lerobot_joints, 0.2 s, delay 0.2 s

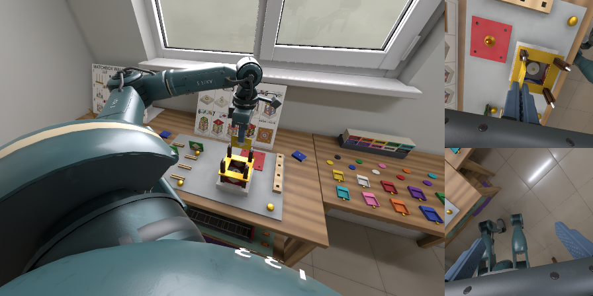R joints 144 48 -113 110 -52 97 -123, 361 -208 382, 0 0 -100, 0 -100 0, 110. L joints 86 70 -79 111 -89 97 -19, 414 335 197, 0 0 -100, -87 -50 0, 2. Torso joints 335. Base. Head 48 42. Camera 85 63 530, 49 56 -67, 75 -66 0
{"right_j1.pos": 143.9, "right_j2.pos": 48.3, "right_j3.pos": -113.3, "right_j4.pos": 110.3, "right_j5.pos": -51.7, "right_j6.pos": 96.6, "right_j7.pos": -123.1, "right_grip.pos": 100, "left_j1.pos": 86.2, "left_j2.pos": 69.9, "left_j3.pos": -78.9, "left_j4.pos": 110.6, "left_j5.pos": -88.7, "left_j6.pos": 97.5, "left_j7.pos": -19.2, "left_grip.pos": 2, "t1.pos": 335.2, "forward.pos": 0.0, "left.pos": 0.0, "turn_left.pos": 0.0, "pan.pos": 48.4, "tilt.pos": 41.9}

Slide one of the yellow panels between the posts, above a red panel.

{"right_j1.pos": 143.9, "right_j2.pos": 48.3, "right_j3.pos": -113.3, "right_j4.pos": 110.3, "right_j5.pos": -51.7, "right_j6.pos": 96.6, "right_j7.pos": -123.1, "right_grip.pos": 100, "left_j1.pos": 85.3, "left_j2.pos": 70.0, "left_j3.pos": -79.2, "left_j4.pos": 110.8, "left_j5.pos": -89.5, "left_j6.pos": 96.4, "left_j7.pos": -19.3, "left_grip.pos": 0, "t1.pos": 335.2, "forward.pos": 0.0, "left.pos": 0.0, "turn_left.pos": 0.0, "pan.pos": 48.4, "tilt.pos": 41.9}
